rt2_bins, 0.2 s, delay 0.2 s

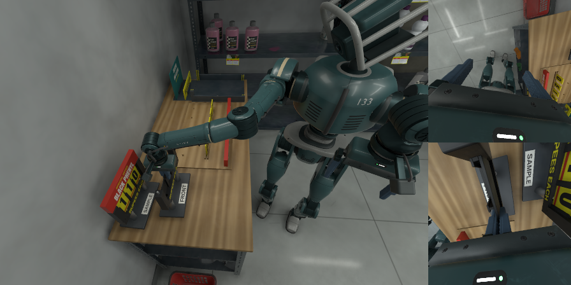R 524 -488 170, 0 -1 -100, 46 -89 1, 4. L 409 79 419, 0 0 -100, 0 -100 0, 110. Base. Camera 772 -80 863, -54 -36 -76, -50 87 -5

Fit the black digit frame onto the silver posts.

0 128 128 124 128 128 128 255 128 128 128 128 128 128 0 128 128 128
